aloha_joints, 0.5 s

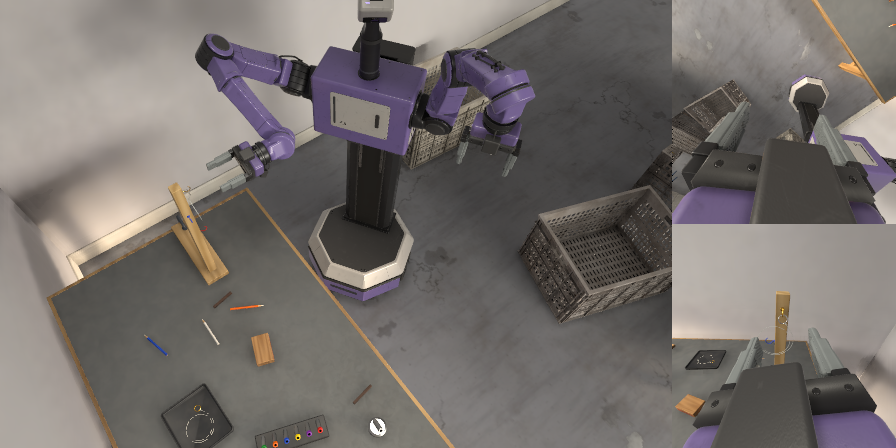R joints 141 42 45 129 -104 -123 144, 549 -274 428, 82 -57 -4, -55 -80 24, 67. L joints 165 4 -26 48 73 -159 45, 432 398 641, 0 0 -100, 0 -100 0, 94. Torso joints 786. Base. Camera 1229 349 1503, -51 -20 -84, -36 93 -1
[2.876, 0.073, -0.453, 0.834, 1.268, -2.769, 0.780, 1.00, 2.463, 0.741, 0.785, 2.254, -1.818, -2.149, 2.518, 0.71, 0.786, 0.000, 0.000, 0.000]

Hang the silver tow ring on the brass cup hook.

done
